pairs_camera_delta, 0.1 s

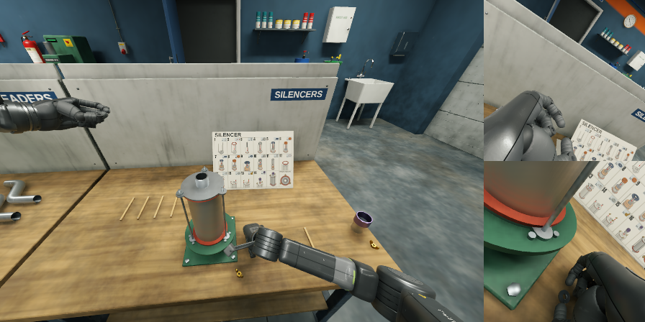R 29 325 642, -1 82 57, -23 -56 80, 16, tips 18 25 107, 17 69 108, 6 43 74, -10 40 66, -21 39 59. L -361 -128 462, 85 6 52, 42 51 -75, 7, tips 18 -31 107, 18 -63 108, 7 -44 74, -10 -40 66, -22 -39 59. Base. Head -5 31. Camera 627, 1 -83 -56

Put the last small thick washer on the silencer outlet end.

R: position x=+0 y=+1 z=+0 grip=-2 thumb thumb_x=-1 thumb_y=+3 thumb_z=+0 index index_x=+0 index_y=-2 index_z=+0 middle middle_x=+0 middle_y=+0 middle_z=+0 ring ring_x=+0 ring_y=+0 ring_z=+0 little little_x=+0 little_y=+0 little_z=+0 | L: position x=+0 y=+0 z=+0 rotation rx=+0.0 ry=+0.0 rz=+0.0 grip=+1 thumb thumb_x=+0 thumb_y=+0 thumb_z=+0 index index_x=+1 index_y=+0 index_z=+0 middle middle_x=+0 middle_y=+0 middle_z=+0 ring ring_x=+0 ring_y=+0 ring_z=+0 little little_x=+0 little_y=+0 little_z=+0 | base forward=+0 left=+0 turn_left=+0.0 | head pan=+0.1 tilt=+0.0
